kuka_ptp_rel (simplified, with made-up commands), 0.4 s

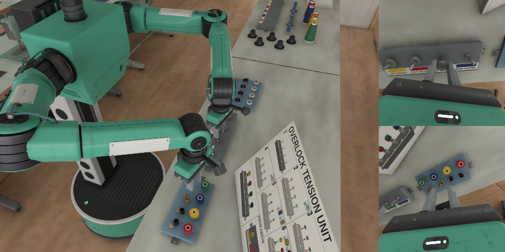R joints 115 48 -121 94 -75 77 -126, 624 -320 160, 0 -1 -100, -24 -97 1, 27. L joints 91 12 -98 83 -88 82 -124, 610 -25 80, 0 0 -100, -24 -97 0, 25. Torso joints 626. Base. Camera 799 -753 848, -28 66 -70, 93 37 -2

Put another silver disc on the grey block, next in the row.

L: PTP_REL {A1 -1.57, A2 -0.23, A3 -0.90, A4 -0.45, A5 -1.32, A6 -1.41, A7 -0.02}
L: GRIP(18.6)
